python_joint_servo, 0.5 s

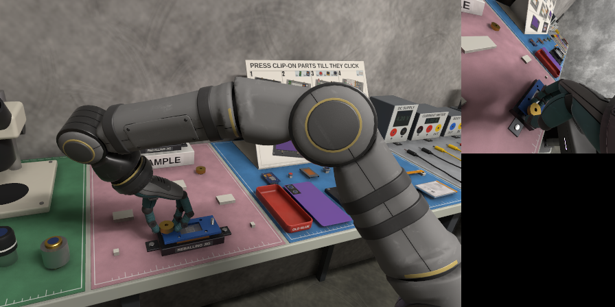R joints 0 36 31 76 -38 105 149, 468 73 41, 0 0 -100, -45 -89 0, 22, tips 13 21 105, 21 55 106, 5 57 106. Torso joints 336. Base. Camera 107 358 407, 57 -70 -43, -75 -65 7
arm.servo_j([-0.006, 0.635, 0.548, 1.318, -0.657, 1.834, 2.601])
arm.gripper.move(0.022)
arm.move_thumb(0.013, 0.021, 0.105)
arm.move_index(0.021, 0.055, 0.106)
arm.move_middle(0.005, 0.057, 0.106)
torso.move(0.336)
base.move(0.000, 0.000, 0.000)

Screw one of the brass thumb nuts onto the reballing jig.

arm.servo_j([0.121, 0.244, 0.615, 1.846, -0.853, 1.207, 1.877])
arm.gripper.move(0.029)
arm.move_thumb(0.012, 0.019, 0.105)
arm.move_index(0.020, 0.060, 0.106)
arm.move_middle(0.005, 0.060, 0.106)
